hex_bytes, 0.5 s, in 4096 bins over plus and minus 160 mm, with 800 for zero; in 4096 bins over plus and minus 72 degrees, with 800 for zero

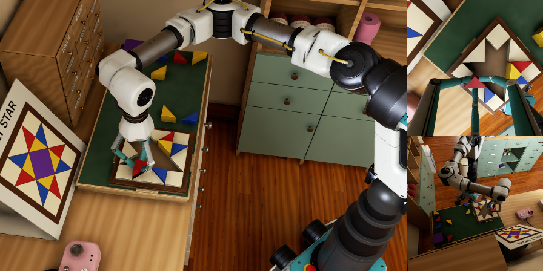R -105 1085 742, 0 100 0, 99 0 14, 22, tips 0 -17 199, 15 8 199, -16 9 199. Base. Camera 1165, 5 79 61, 100 -6 0

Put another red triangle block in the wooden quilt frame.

7D27DF891800800800F5B800800800800800800800800800800800800
